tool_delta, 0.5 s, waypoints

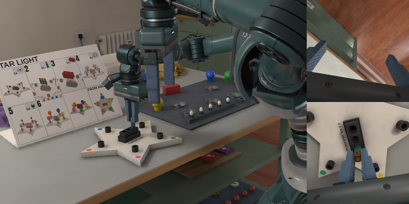R -91 477 1263, -2 100 2, -76 -2 65, 13. L 5 233 777, 0 100 0, -26 0 -97, 110. Base. Camera 562, -2 32 95, 100 5 0

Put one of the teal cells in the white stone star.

R500501520502500500487 L500500500 B500500500
